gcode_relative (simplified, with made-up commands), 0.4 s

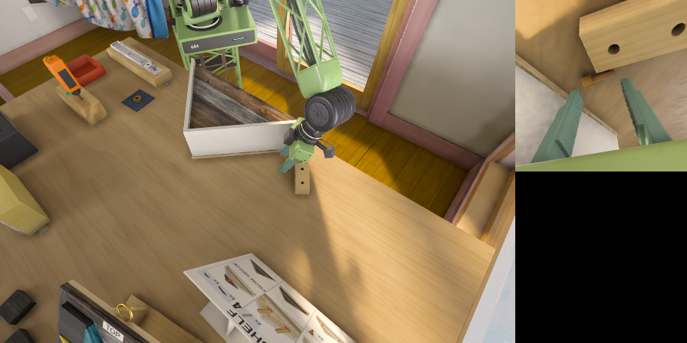R 930 128 26, -14 -40 -91, 94 -34 0, 51. Base. Camera 1398 -25 703, -55 9 -83, 23 97 -5

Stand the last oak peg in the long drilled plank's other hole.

G91 G1 X-0.2 Y-0.7 Z-14.4
